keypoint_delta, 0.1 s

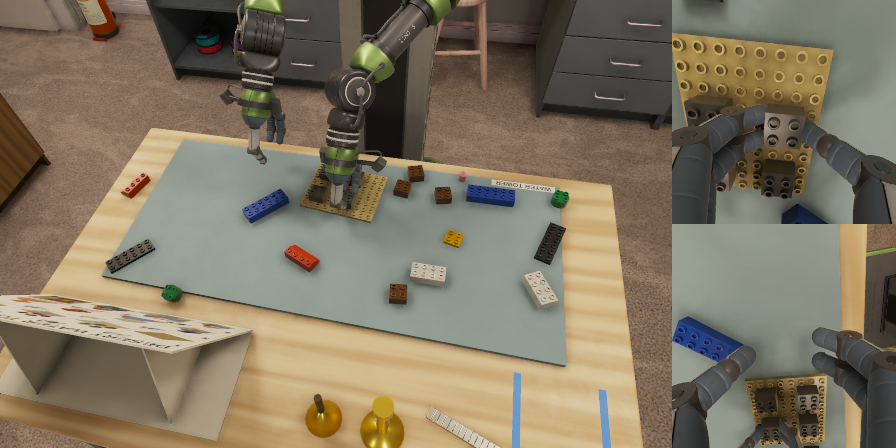R -191 720 756, 0 100 0, 33 0 94, 46, tips 0 -32 145, 12 31 146, -12 31 146. L -30 778 658, 2 100 4, -33 5 -94, 25, tips 0 21 144, 12 -21 146, -12 -21 146. Base. Camera 816, -5 80 60, 100 6 0

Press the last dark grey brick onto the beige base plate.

R500500500499500496502500504t500500500i500500500m500500500 L500513501505500513495501485t500472487i500527488m500527488
